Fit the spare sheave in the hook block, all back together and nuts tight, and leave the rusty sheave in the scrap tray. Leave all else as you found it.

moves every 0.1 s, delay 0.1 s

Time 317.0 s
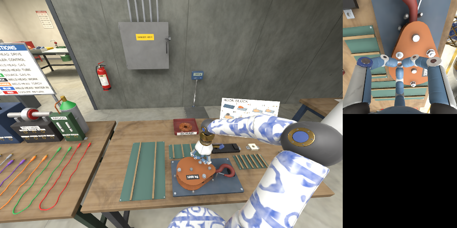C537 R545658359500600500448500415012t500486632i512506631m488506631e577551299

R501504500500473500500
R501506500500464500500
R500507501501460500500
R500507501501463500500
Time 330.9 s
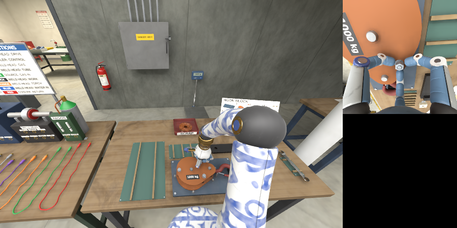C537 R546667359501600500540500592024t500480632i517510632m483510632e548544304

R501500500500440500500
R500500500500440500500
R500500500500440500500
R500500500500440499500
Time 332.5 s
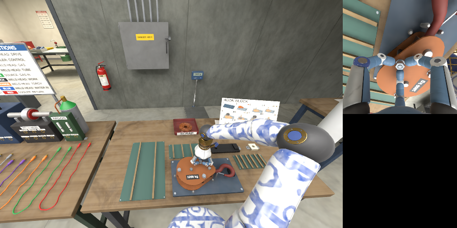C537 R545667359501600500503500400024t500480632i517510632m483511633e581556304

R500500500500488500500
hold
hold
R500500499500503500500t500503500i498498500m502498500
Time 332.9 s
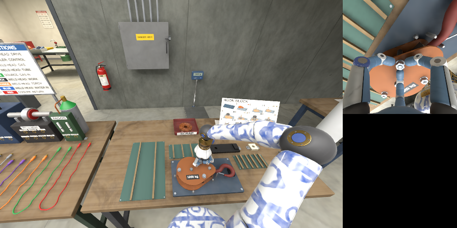C537 R545667360500600500523500403024t500480632i517510632m483511633e585559304

R500500499500506500500t500505500i496497500m504497500
R500500500500514500500m504497500
R500500500500525500500t500504500i496498500m505497500
R500499500500541500500t500499500i496498500m505497500
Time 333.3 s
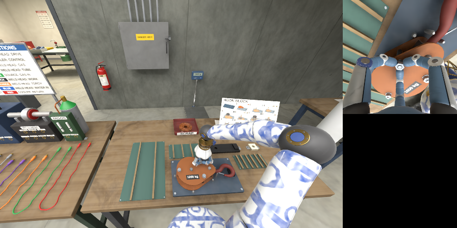C537 R545667359500600500508500400016t500484633i514508632m486508633e583558304

R499500500500553500500t500500499i499499499m502499498
R500500500500558500500t500503498i496498497m504497496
R500500501500560500500t500506496i493497494m507495493e481489499
R500499501500560500500t500507496i491496494m508494494
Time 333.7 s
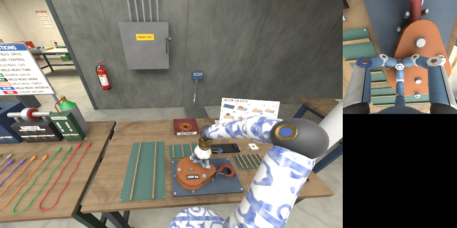C537 R546667359501600500435500424014t500484632i513507632m487508633e575553304

R500499500500559500500
R499500500500560500500
R499500500500560500500m508494493
R500500500500560501500
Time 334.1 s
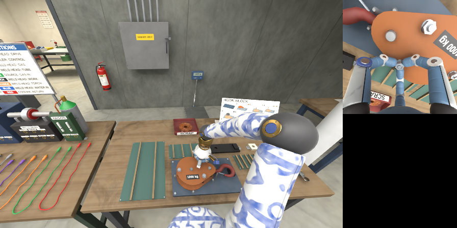C537 R545667359501600500400501503014t500484632i513507632m487508633e567548304

R500500500500559500500
R500500500500560500500
R499500500500559500500
R499500500500560501500
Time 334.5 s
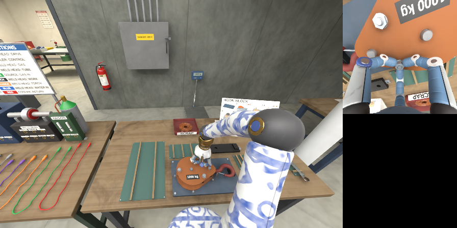C537 R546667359500600500439500579014t500484632i513508632m487508633e558545304

R500500500500559501500e488497501
R500500500500559500500
R499500500500559500500
R499500500500559500500
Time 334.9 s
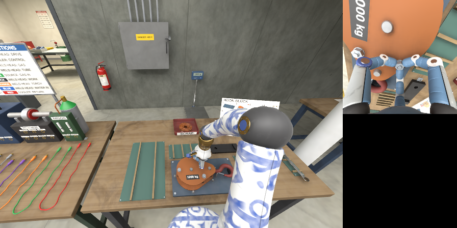C537 R546667359500600500523500597014t500484632i513508632m487508633e552544304

R499500500500560500500
R499500500500559500500
R499500500500560500500
R499500500500560501500i493494494m509493493
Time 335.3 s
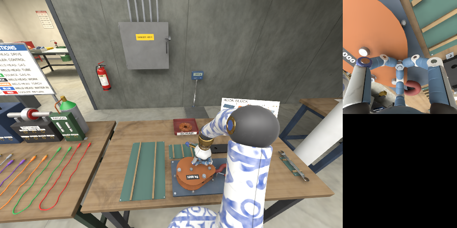C537 R546667359500600500590500543014t500485632i512508632m487508633e545544305

R499500500500559501500e490500501
R499501500499559500500
R499501500499556500500
R498500500500535500500
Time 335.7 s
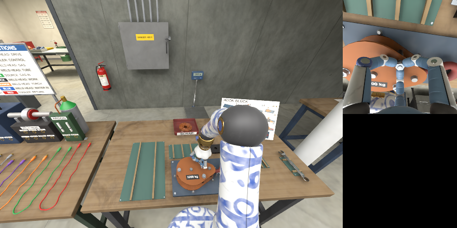C537 R546667360500600500591500458014t500485632i513508632m487508633e540544305

hold
Ri492494494m508491493
hold
R500500500500500500500
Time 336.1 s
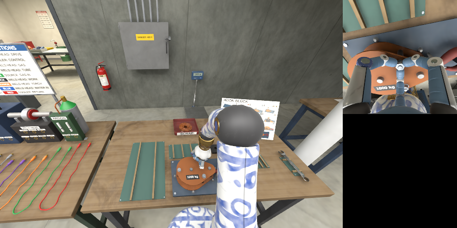C537 R546667359500600500580500440014t500485632i513508632m487509633e538544305

hold
hold
hold
R500500500500500500500
hold
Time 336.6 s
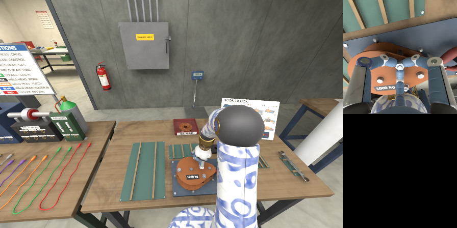C537 R546667359500600501579501439014t500485632i513508632m487508633e538544305

hold
hold
Rt500506497m508492494
R499500500500497500500t500503498i496497497m504496497
R498501500499493499500t500499500i500500501m501500500
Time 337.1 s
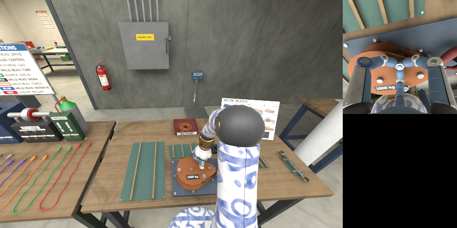C537 R546667359500600501579501439014t500485632i513508632m487508633e538544305

R498501500499486499500i501501500m499501500
R499500500500478500500t500498500i502501500m498501500
R500500500500462500500t500497500i502501499m497501500
R500500500500448499500t500496500i503501499m496502500
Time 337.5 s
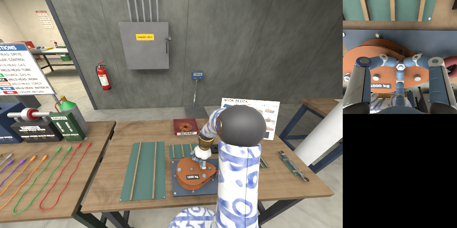C537 R546667359500600500593500463018t500483632i514509633m486509633e539544305

R500500500500442500500
R500500500500440500500m497502500
R501500500500439500500m499501500
R500500500500440500500
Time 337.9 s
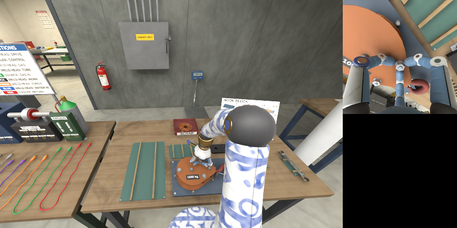C537 R545667359501600500588500547024t500480632i517510632m482511633e544544305

R500500500500440500500
R501500500500441500500e518502499
R501500500500440500500m501500500
R500499500500441500500
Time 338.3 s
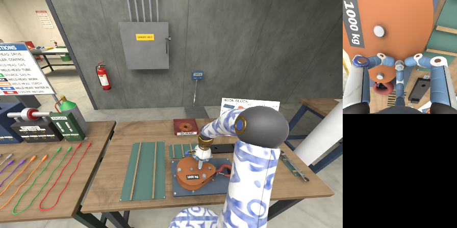C537 R546667359501600500519500598025t500480632i517510632m482511632e550544305

R500499500500440500500
R500500500500440500500m500499500
R500500500500441500500i500500501
R500500500500441500500i501500501
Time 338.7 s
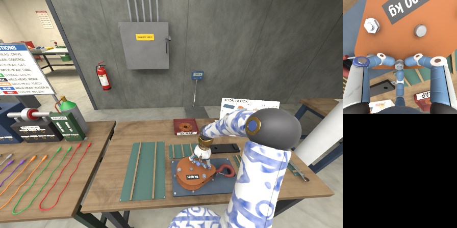C537 R545667359500600500435501576024t500479632i517510632m483511632e557545304

R500500500500441500500e521506500
R501500500500441500500
R501500500500440500500
R500500500500440500500
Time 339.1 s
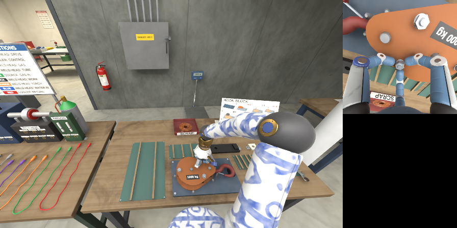C537 R546667359500600500400500497025t500479632i518510633m482510632e565548304

R500500500500440500500
R500500499500440500500
R500500499500440500500
R500500500500440500500e524514500
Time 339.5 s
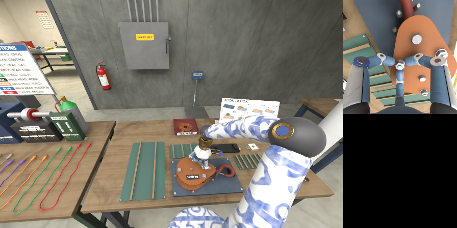C537 R545667359500600499440500420025t500479632i518510633m482510632e574552304

R501500500500440500500
R501500500500445500500
R500500500501465500500
R500500500501487500500
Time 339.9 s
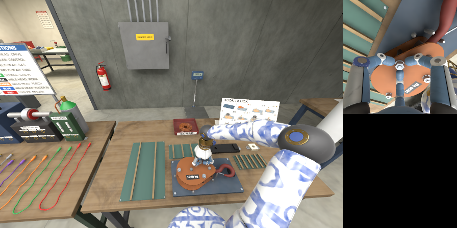C537 R545667359500600500518500402025t500479632i518510633m482510632e583558305

R500500499500498500500
R500500500
Rt500503500i498499500m502499500
R500499500500502500500t500505500i496498500m504498500
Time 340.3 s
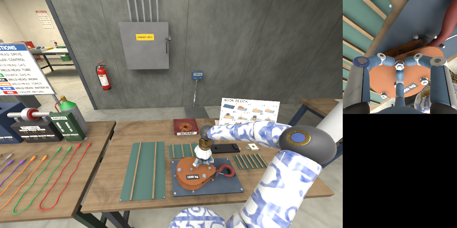C537 R546667359500600500523500403025t500480632i518510633m483510632e584559304

R500499500500506500500i496498500m504498500
R500500500500515500500t500504500i496498500m504498500
R499500500500525500500t500504500i496497500m504497500
R499500500500540500500t500501500i496497500m500499500
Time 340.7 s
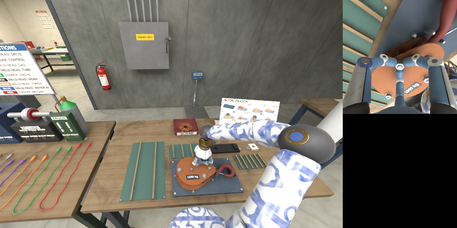C537 R546667359500600500507500400015t500485632i514508633m486508633e583558304

R500500500500553500500i498499498m502499498
R500500500500558500500t500503498i494498496m505497496e481488500
R499500500500560500500t500506496i491497494m509495494
R499500500500560501500i490496493m509494493
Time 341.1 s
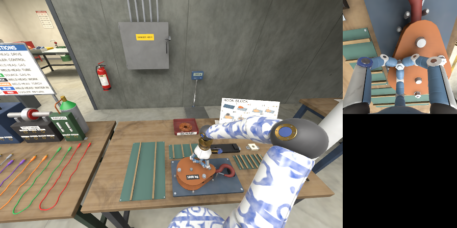C537 R546667359501600500436500424014t500485633i514507633m487508633e575553304

R499500500500560500500t500506496
R499500500500560500500m509494494
R499500500500560500500
R500500500500559500500i490497494
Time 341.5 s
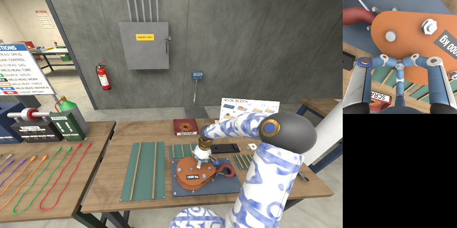C537 R546667359500600500400500502014t500485632i514506633m487508633e566548304

R499500500500560500500
R499500500500560501500
R499500501500559501500e487497501
R499500500500559500500
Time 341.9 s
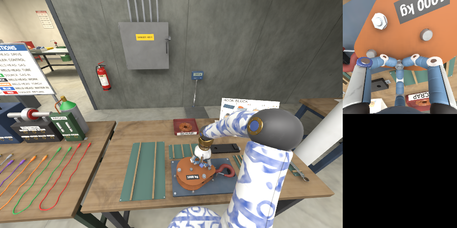C537 R546667359500600500439500579014t500485633i513507633m487508633e558546304

R499500500499560500500
R499500500499560500500
R500500500500559500500
R499500500500559500500
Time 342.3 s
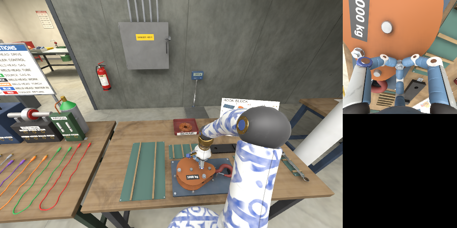C537 R546667359500600499523500597014t500485633i513507633m487508633e551544305

R499500500500560500500
R499501500500560500500
R499501500500559500500
R499501500500559501500
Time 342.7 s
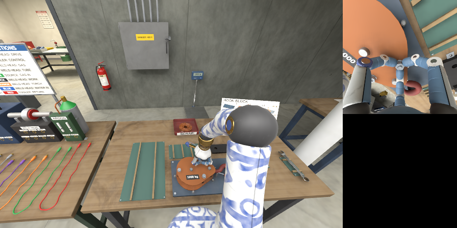C537 R546667359500600500590500543014t500485632i513507633m487508633e545544305

R499501500500559501500e490501501
R499501500499560500500
R499501500499556500500
R499501500500535500500
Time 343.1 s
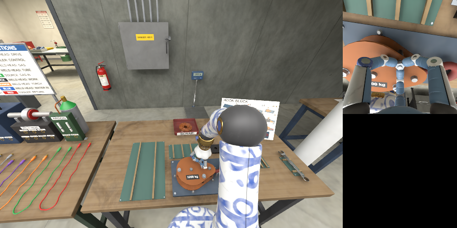C537 R546667360500600500591500458014t500485632i513507633m487509633e540544305

R499501500500513500500m508492494
hold
hold
R500500500500500500500
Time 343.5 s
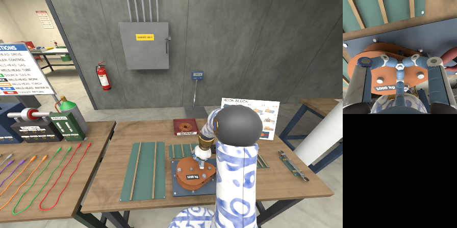C537 R546667360500600500579500439014t500485632i513507633m487509633e537544305

hold
hold
hold
R500500500500500500500
hold
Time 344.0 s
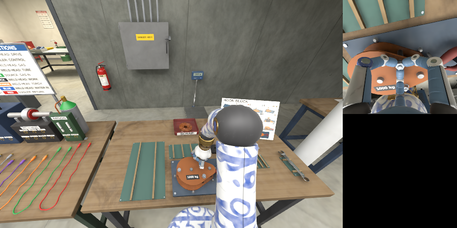C537 R546667359500600500579500439014t500485633i513507633m487508633e537544305

hold
Ri490497493
Ri490497494
R499500500500498500500t500503498i495499497m504496497
R498501500500496500500t500499500i500499500m501500500
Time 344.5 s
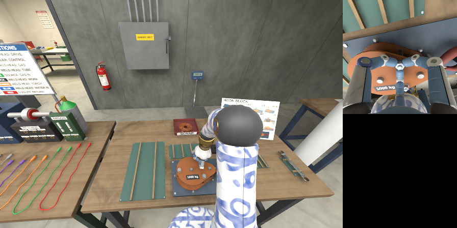C537 R546667359500600500579500439014t500485633i513507633m486508633e538544305

R498501500500490500500i501500500m499501500
R499501500500482500500t500498500i502501500m498501500
R499501500500468499500t500497500i502501500m497501500
R500501500500452499500t500496500i504501500m496502500
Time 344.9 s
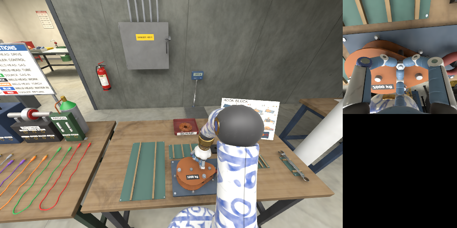C537 R546667359500600500588500452016t500484633i514509633m486509633e538544305

R500500500500443500500t500496500i504501500m496503501
R501500500500441500500i504501500m496503501
R501500500500440500500
R500500500500439500500i501500500
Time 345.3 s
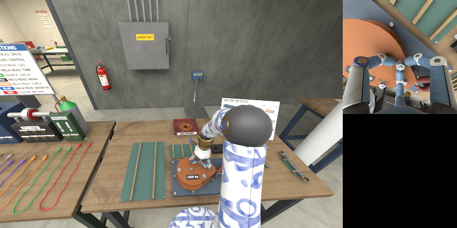C537 R545667359501600500596500527025t500480632i518510633m482510633e543544305

R500500500500439500500i499500500
R500501500500440500500e518502500
R501501500500440500500m499501501
R501500500500440500500
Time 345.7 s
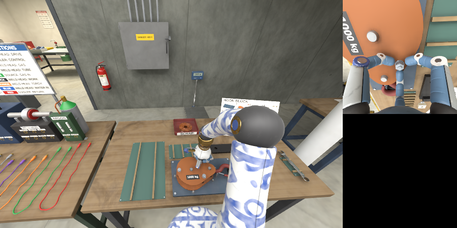C537 R545667359501600500538500592026t500479632i518510632m481511633e549544305

R500500500500441500500m500502501
R500500500500440500500
R500500500500440500500m500501501
R500500500500440500500
